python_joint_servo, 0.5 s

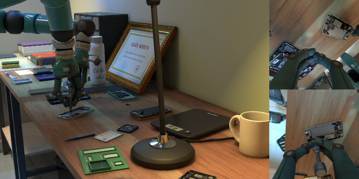R joints 132 50 -115 103 106 -58 54, 496 -96 53, 1 -1 -100, 96 28 1, 3, tips 0 -9 145, 12 9 146, -12 13 145. L joints 107 35 -73 59 -77 93 -91, 562 49 56, -29 -12 -95, -70 -65 29, 0, tips 0 6 145, 12 -4 146, -12 -3 146. Torso joints 382. Base. Camera 172 -1256 391, 43 87 -25, 90 -45 -2
right.servo_j([2.312, 0.880, -2.006, 1.797, 1.843, -1.005, 0.945])
right.gripper.move(0.003)
right.move_thumb(0.000, -0.009, 0.145)
right.move_index(0.012, 0.009, 0.146)
right.move_middle(-0.012, 0.013, 0.145)
left.servo_j([1.859, 0.610, -1.274, 1.038, -1.350, 1.618, -1.580])
left.gripper.move(0.000)
left.move_thumb(0.000, 0.006, 0.145)
left.move_index(0.012, -0.004, 0.146)
left.move_middle(-0.012, -0.003, 0.146)
torso.move(0.382)
base.move(0.000, 0.000, 0.000)

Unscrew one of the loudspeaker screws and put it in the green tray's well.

right.servo_j([2.317, 0.883, -2.003, 1.800, 1.847, -1.012, 0.944])
right.gripper.move(0.000)
right.move_thumb(0.000, 0.011, 0.134)
right.move_index(0.012, 0.000, 0.142)
right.move_middle(-0.012, -0.010, 0.135)
left.servo_j([1.859, 0.610, -1.274, 1.040, -1.350, 1.618, -1.579])
left.move_thumb(0.000, 0.004, 0.144)
left.move_index(0.012, -0.002, 0.145)
left.move_middle(-0.012, -0.002, 0.146)
